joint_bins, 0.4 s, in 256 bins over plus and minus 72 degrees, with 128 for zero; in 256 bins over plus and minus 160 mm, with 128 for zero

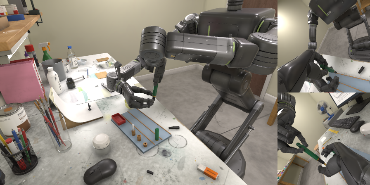R joints 59 21 -52 54 130 -75 0, 516 -10 142, -71 69 -14, 71 70 -10, 37, tips 14 21 124, 23 72 126, 6 73 125, -10 41 66, -21 39 60. L joints 94 14 -80 53 132 -98 -99, 509 18 230, -3 -24 -97, 78 60 -17, 8, tips 14 -35 125, 24 -58 126, 7 -58 125, -10 -43 56, -22 -42 51. Torso joints 248. Base. Camera 898 478 511, -48 -73 -48, -82 57 -4

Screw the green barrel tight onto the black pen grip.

123 143 129 152 128 149 138 97 128 128 128 128 128 128 128 128 128 128 128 128 128 128 128 128 128 128 128 128 128 128 0 129 128 128 128 128 128 128 128 128 128 128 128 128 128 128 128 128 128 128
